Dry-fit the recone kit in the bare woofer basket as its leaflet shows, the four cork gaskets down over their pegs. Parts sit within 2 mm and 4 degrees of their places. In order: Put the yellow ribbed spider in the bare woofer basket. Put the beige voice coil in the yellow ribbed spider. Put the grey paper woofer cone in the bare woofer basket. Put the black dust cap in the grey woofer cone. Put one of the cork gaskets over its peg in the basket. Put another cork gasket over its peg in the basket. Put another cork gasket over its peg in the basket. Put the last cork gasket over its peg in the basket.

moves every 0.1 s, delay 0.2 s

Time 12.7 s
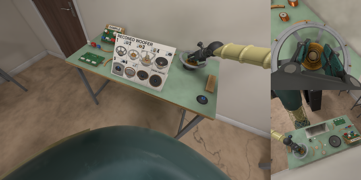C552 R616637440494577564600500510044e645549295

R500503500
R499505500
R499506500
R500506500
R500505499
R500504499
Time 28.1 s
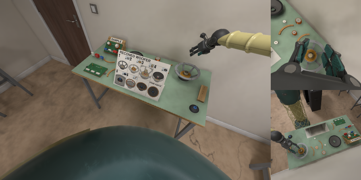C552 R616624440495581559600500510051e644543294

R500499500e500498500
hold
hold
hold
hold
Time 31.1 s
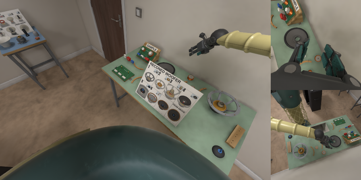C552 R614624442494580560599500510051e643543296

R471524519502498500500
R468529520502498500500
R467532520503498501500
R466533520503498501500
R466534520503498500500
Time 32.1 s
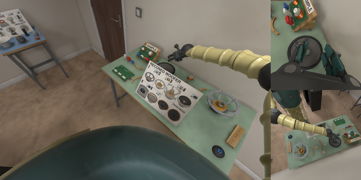C552 R582658462489576564598500517051e619567319

R493533505
R496526502501500500500
R498521500
R500515500
R500510500
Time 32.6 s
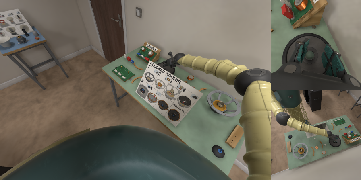C552 R578675465488574566598500518051e612580322

R500506500
R500503500
R500501500
hold
hold
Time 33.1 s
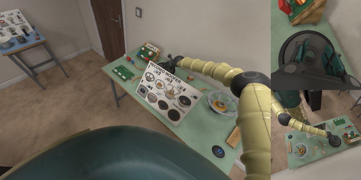C552 R578678465488574566598500518051e612583323

hold
R495505500
R492510501
R492515501
R496516501
R499513500
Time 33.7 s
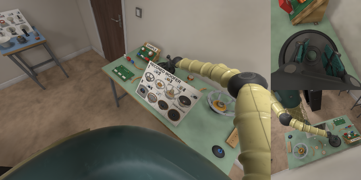C552 R576682465488574566598500518051e609585323

R500507499
hold
R499500500
hold
hold
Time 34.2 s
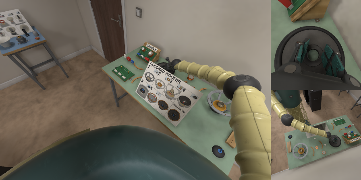C552 R575686465488574566598500518051e608588324

R500500500500500500486
hold
hold
hold
R500499500
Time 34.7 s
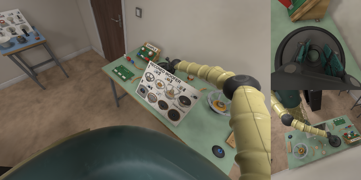C552 R575686465488574566598500518044e608588324

R500493499500501500500
R501485498500502500490
R505476494500504500500
R511471488500507500500
R519469479499510500500
R526472470499512500500
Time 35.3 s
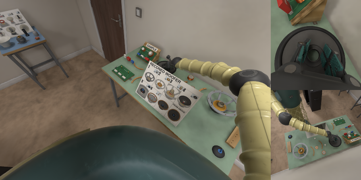C552 R577678463491574567599500513044e610581323

R530476464499513500500
R533480462499513500500
R535484460499512500500
R534487460499511500500
R535489460500512500500
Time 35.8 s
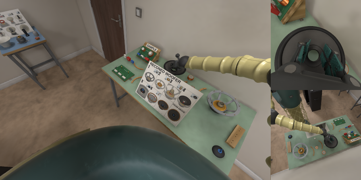C552 R594664443508574567599500489044e630560311

R535490459500512500500
R535491459499512500500
R536491459499512500500
R536492459499512500500
R536493458499512500500
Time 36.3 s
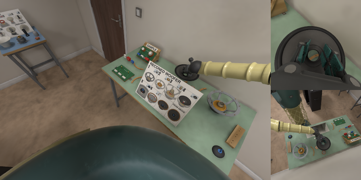C552 R612658421522574564594500467044e647554294

R536493458499512500500
R536493458499512500500
R536493458499513500500
R535494459499513499500
R536495458499513499500
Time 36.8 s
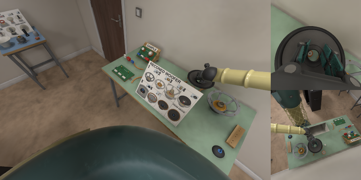C552 R632654398535574557585501447044e660549275

R536496458500513500500
R537497458500513500500
R536500458499513500500
R534505459499513500500
R532510463499512499500
